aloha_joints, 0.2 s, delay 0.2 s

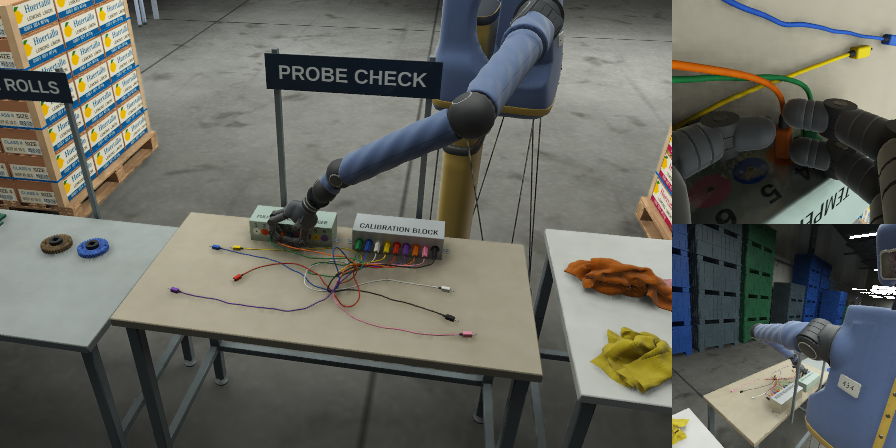R joints -36 80 -111 85 19 -9 -93, -599 -788 41, -61 -4 -79, -79 -9 61, 7, tips 0 -17 158, 15 8 160, -15 15 160. Torso joints 908. Base. Camera 160 -2228 1123, -30 79 -54, 93 36 0
[-0.634, 1.388, -1.940, 1.490, 0.337, -0.152, -1.626, 0.04, 0.000, -0.017, 0.158, 0.015, 0.008, 0.160, -0.015, 0.015, 0.160, 0.908, 0.000, 0.000, 0.000]

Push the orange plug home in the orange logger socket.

[-0.634, 1.386, -1.939, 1.488, 0.336, -0.151, -1.625, 0.17, 0.000, -0.025, 0.159, 0.015, 0.023, 0.160, -0.015, 0.024, 0.160, 0.908, 0.000, 0.000, 0.000]
